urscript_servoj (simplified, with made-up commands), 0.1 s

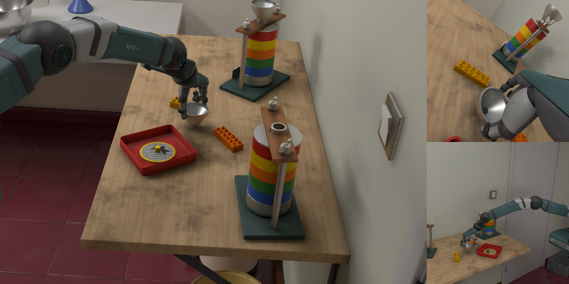R joints -63 67 49 28 0, 399 698 59, -1 0 -100, 46 89 0, 44, tips 16 10 123, 15 93 126, 7 44 63. Torso joints 665. Base. Camera 654 -562 815, -13 82 -55, 98 19 5
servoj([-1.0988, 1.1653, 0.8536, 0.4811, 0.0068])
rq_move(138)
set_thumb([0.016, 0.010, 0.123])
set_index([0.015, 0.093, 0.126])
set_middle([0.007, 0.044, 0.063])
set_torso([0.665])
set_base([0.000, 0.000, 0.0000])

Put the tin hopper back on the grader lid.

servoj([-1.0997, 1.1597, 0.8543, 0.4857, 0.0074])
rq_move(178)
set_thumb([0.016, 0.015, 0.122])
set_index([0.015, 0.082, 0.127])
set_middle([0.007, 0.045, 0.063])
set_base([0.000, 0.000, -0.0002])
